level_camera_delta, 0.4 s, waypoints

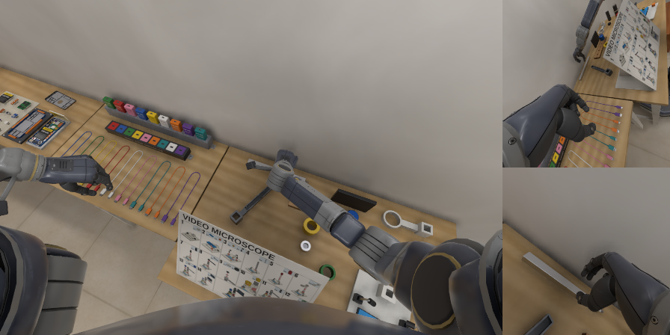R 116 767 440, 6 99 16, 30 -17 94, 31, tips 15 24 124, 23 70 126, 6 70 125, -9 40 66, -21 39 60. L -406 552 244, 0 100 0, -93 0 -36, 14, tips 15 -26 125, 15 -67 125, 6 -43 74, -10 -40 66, -22 -39 59. Base. Head 0 60. Camera 855, 0 87 49, 100 0 0

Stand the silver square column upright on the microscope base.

R485530513502509500501t500500500i500499499m500500500r500500500l501500500 L499501501t500500500i500500500m500499500r500500500l501500500 B500500500 E500500
